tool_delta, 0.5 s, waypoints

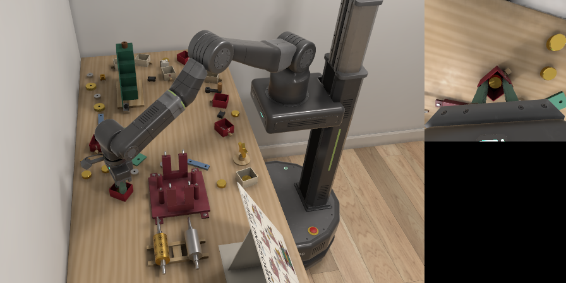R -271 1069 959, 0 100 0, -49 0 87, 32. Base. Camera 1097, 1 67 74, 100 -2 0

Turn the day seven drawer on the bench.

R500500497500500545503 B500500500
